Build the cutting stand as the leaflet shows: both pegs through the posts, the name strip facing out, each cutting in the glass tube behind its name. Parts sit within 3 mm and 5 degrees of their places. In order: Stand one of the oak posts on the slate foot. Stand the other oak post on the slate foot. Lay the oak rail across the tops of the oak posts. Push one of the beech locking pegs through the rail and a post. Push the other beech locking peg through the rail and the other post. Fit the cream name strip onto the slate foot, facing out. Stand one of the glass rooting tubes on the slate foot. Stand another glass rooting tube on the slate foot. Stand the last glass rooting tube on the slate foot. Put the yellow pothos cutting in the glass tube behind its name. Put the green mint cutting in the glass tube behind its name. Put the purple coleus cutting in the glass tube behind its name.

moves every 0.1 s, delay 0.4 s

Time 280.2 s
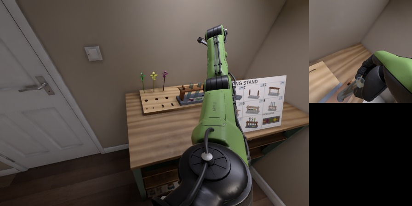C540 R593569421504600503586495551017t514528624i524560625m506561625r490543556e561556342 E451540

R499504500499500499500
R500505500499501499500
R500506500499502500500
R500506500500503500500
R499506500500503500500
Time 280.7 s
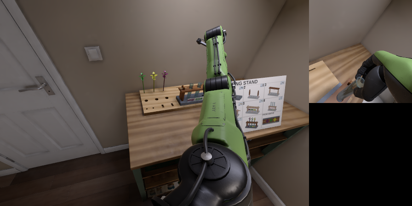C540 R593570421506600501585494552017t514528624i524560625m506561625r490543556e561557342 E451540

hold
Rt501512497i499494499m500494498
R500503501t502514496m500493497
R500503501t502516496i499492498
hold
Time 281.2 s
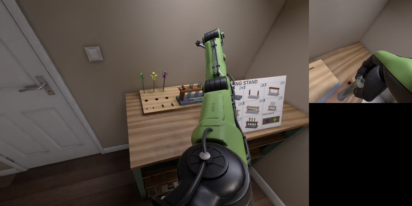C540 R593573421506600501587494549017t514528624i524560625m506560625r490543556e561558342 E451540

R500501501
R499500501
R499500501499497500500
R499500501498495500500
Rt502513497i498494498
Rt502510497i498495498m500495498
hold
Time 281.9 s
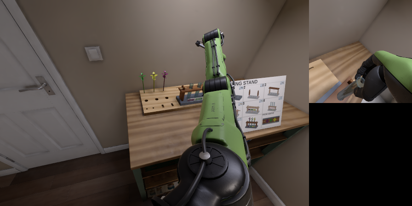C540 R593572421506600501587494550016t514528624i524559625m506560625r490543556e560558342 E451540

hold
R500499500
R500498500
hold
hold
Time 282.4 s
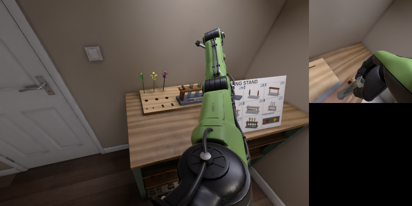C540 R593572421506600499585495553017t515528624i523560625m506560625r490543556e560557342 E451540

R500499499
hold
hold
R500501500t500511498
R500503500500500501500
